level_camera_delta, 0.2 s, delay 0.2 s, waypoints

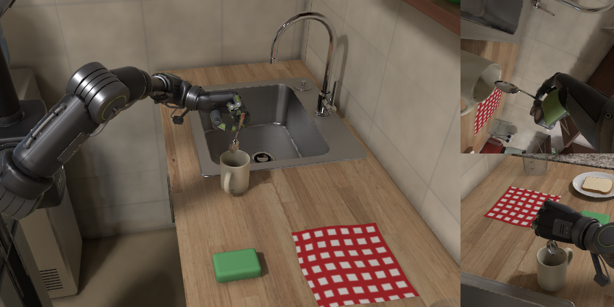R 31 606 909, 50 38 -78, 87 -15 48, 0, tips 19 40 96, 23 57 95, 6 50 66, -12 47 59, -26 45 54. Camera 800, 0 60 80, 100 -1 0

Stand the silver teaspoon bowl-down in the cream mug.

R506568504502501501501t501502499i500497498m500500500r500500499l500500500
